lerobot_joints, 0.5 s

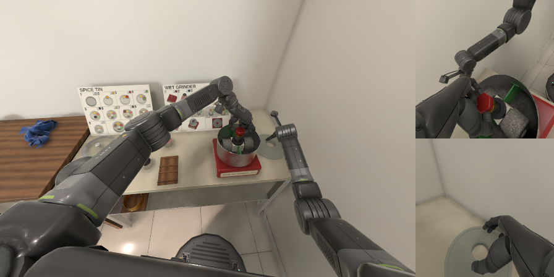R joints 37 13 -13 69 -7 -66 78, 659 -303 87, 39 24 -89, 51 -86 -1, 76, tips 15 1 125, 24 92 126, 6 92 126, -10 40 66, -22 39 60. L joints 77 1 -68 47 97 -76 -59, 538 -82 216, 0 0 -100, 16 99 0, 23, tips 16 -21 106, 17 -73 107, 6 -45 63, -10 -43 56, -22 -42 51. Torso joints 389. Base. Head 7 47. Camera 74 7 661, 68 8 -73, 12 -99 0
{"right_j1.pos": 37.0, "right_j2.pos": 13.3, "right_j3.pos": -12.8, "right_j4.pos": 68.7, "right_j5.pos": -7.4, "right_j6.pos": -66.3, "right_j7.pos": 78.3, "right_grip.pos": 79, "right_thumb_x.pos": 14.9, "right_thumb_y.pos": 1.3, "right_thumb_z.pos": 124.5, "right_index_x.pos": 24.1, "right_index_y.pos": 92.5, "right_index_z.pos": 125.5, "right_middle_x.pos": 6.3, "right_middle_y.pos": 91.9, "right_middle_z.pos": 125.6, "right_ring_x.pos": -10.2, "right_ring_y.pos": 39.9, "right_ring_z.pos": 65.9, "right_little_x.pos": -21.7, "right_little_y.pos": 38.8, "right_little_z.pos": 59.7, "left_j1.pos": 77.4, "left_j2.pos": 1.0, "left_j3.pos": -68.1, "left_j4.pos": 47.1, "left_j5.pos": 97.3, "left_j6.pos": -76.3, "left_j7.pos": -58.9, "left_grip.pos": 24, "left_thumb_x.pos": 15.8, "left_thumb_y.pos": -20.8, "left_thumb_z.pos": 106.1, "left_index_x.pos": 16.9, "left_index_y.pos": -73.0, "left_index_z.pos": 107.4, "left_middle_x.pos": 6.0, "left_middle_y.pos": -44.8, "left_middle_z.pos": 62.6, "left_ring_x.pos": -10.2, "left_ring_y.pos": -42.8, "left_ring_z.pos": 56.1, "left_little_x.pos": -21.9, "left_little_y.pos": -41.9, "left_little_z.pos": 51.1, "t1.pos": 389.4, "forward.pos": 0.0, "left.pos": 0.0, "turn_left.pos": 0.0, "pan.pos": 6.9, "tilt.pos": 46.9}

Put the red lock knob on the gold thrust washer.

{"right_j1.pos": 36.9, "right_j2.pos": 13.3, "right_j3.pos": -12.8, "right_j4.pos": 68.7, "right_j5.pos": -7.4, "right_j6.pos": -66.3, "right_j7.pos": 78.3, "right_grip.pos": 79, "right_thumb_x.pos": 15.0, "right_thumb_y.pos": 1.3, "right_thumb_z.pos": 124.5, "right_index_x.pos": 24.0, "right_index_y.pos": 92.6, "right_index_z.pos": 125.5, "right_middle_x.pos": 6.3, "right_middle_y.pos": 92.1, "right_middle_z.pos": 125.6, "right_ring_x.pos": -10.3, "right_ring_y.pos": 39.9, "right_ring_z.pos": 65.9, "right_little_x.pos": -21.2, "right_little_y.pos": 39.2, "right_little_z.pos": 59.3, "left_j1.pos": 76.5, "left_j2.pos": 5.4, "left_j3.pos": -70.3, "left_j4.pos": 56.3, "left_j5.pos": 94.6, "left_j6.pos": -69.9, "left_j7.pos": -45.7, "left_grip.pos": 26, "left_thumb_x.pos": 15.5, "left_thumb_y.pos": -18.8, "left_thumb_z.pos": 106.2, "left_index_x.pos": 16.9, "left_index_y.pos": -74.1, "left_index_z.pos": 107.5, "left_middle_x.pos": 6.0, "left_middle_y.pos": -44.8, "left_middle_z.pos": 62.5, "left_ring_x.pos": -10.6, "left_ring_y.pos": -42.2, "left_ring_z.pos": 56.0, "left_little_x.pos": -21.6, "left_little_y.pos": -41.9, "left_little_z.pos": 51.1, "t1.pos": 389.7, "forward.pos": -0.1, "left.pos": 0.1, "turn_left.pos": 0.0, "pan.pos": 6.8, "tilt.pos": 46.9}
